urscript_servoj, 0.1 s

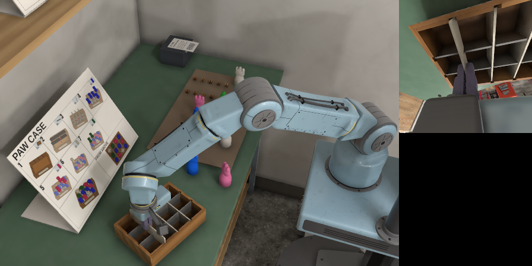R joints -41 57 -6 72 -9 60 40, 569 384 874, 0 0 -100, -40 -92 0, 2. Torso joints 542. Base. Camera 202 998 1866, 24 -69 -68, -94 -34 1
servoj([-0.7080, 1.0019, -0.1134, 1.2548, -0.1635, 1.0431, 0.7042])
rq_move(249)
set_torso([0.542])
set_base([0.000, 0.000, 0.0000])

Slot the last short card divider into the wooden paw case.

servoj([-0.7076, 1.0108, -0.1123, 1.2560, -0.1590, 1.0300, 0.7081])
rq_move(255)
